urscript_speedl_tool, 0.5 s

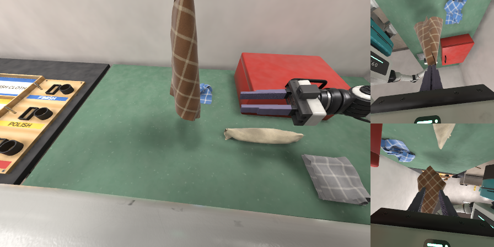R 179 280 280, -96 20 20, -21 1 -98, 44. L -24 12 326, 69 71 -10, 13 1 99, 2. Base. Head 6 54. Camera 1268, 0 81 58, 100 0 0

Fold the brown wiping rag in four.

speedl(in_tool([0.000, 0.006, 0.013, 0.05, 0.00, 0.01]), a=5) # right
rq_move(166) # right
speedl(in_tool([-0.001, -0.002, 0.004, -0.40, 0.06, -0.47]), a=5) # left
rq_move(255) # left
set_base([0.000, 0.000, 0.000])
set_head([0.00, 0.00])
